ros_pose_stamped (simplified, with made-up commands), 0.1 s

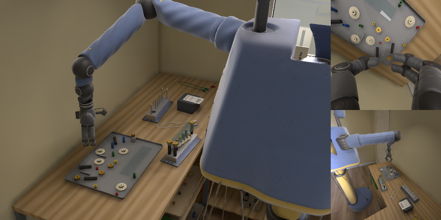R 739 -49 200, 0 1 -100, -50 87 1, 27, tips 0 -25 158, 15 24 160, -15 24 160. Base. Camera -69 1045 1127, 32 -80 -50, -93 -38 1
pose: {position: {x: 0.7387, y: -0.0488, z: 0.2001}, orientation: {x: -0.259, y: 0.966, z: 0.003, w: 0.002}}
gripper: {position: 0.0267}
thumb: {thumb_x: 0.0000, thumb_y: -0.0252, thumb_z: 0.1582}
index: {index_x: 0.0152, index_y: 0.0240, index_z: 0.1599}
middle: {middle_x: -0.0152, middle_y: 0.0240, middle_z: 0.1599}
base: {forward: 0.0000, left: 0.0000, turn_left: 0.000}

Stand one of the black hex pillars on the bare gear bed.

pose: {position: {x: 0.7429, y: -0.0504, z: 0.2000}, orientation: {x: -0.259, y: 0.966, z: 0.003, w: 0.002}}
gripper: {position: 0.0268}
thumb: {thumb_x: 0.0000, thumb_y: -0.0253, thumb_z: 0.1581}
index: {index_x: 0.0152, index_y: 0.0238, index_z: 0.1603}
middle: {middle_x: -0.0152, middle_y: 0.0238, middle_z: 0.1603}
base: {forward: 0.0001, left: 0.0002, turn_left: 0.000}
